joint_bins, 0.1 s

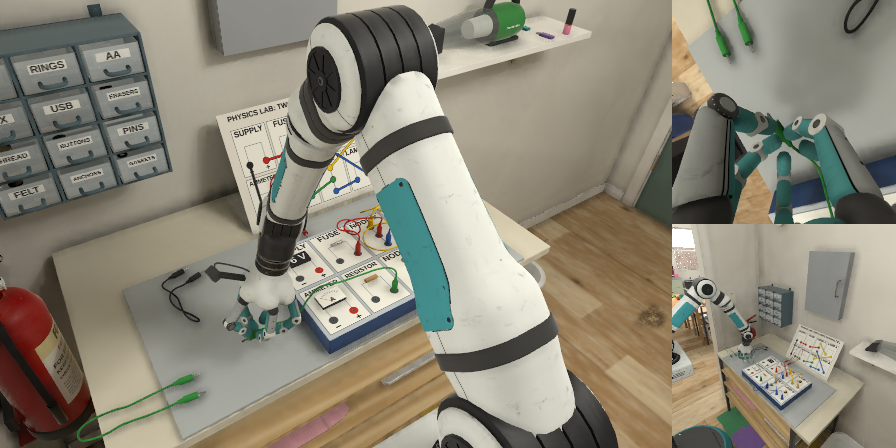R joints 1 41 109 29 36 56, 546 65 61, -4 29 -96, 15 -95 -29, 36, tips 0 -26 133, 10 -1 140, 15 21 133, -15 21 133, -11 -2 140. Torso joints 729. Base. Camera -35 255 811, 66 -41 -63, -52 -85 1

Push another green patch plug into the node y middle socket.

128 128 128 128 128 128 48 128 128 128 128 128 128 124 123 129 132 123 129 128 128 128 128 128 128 128
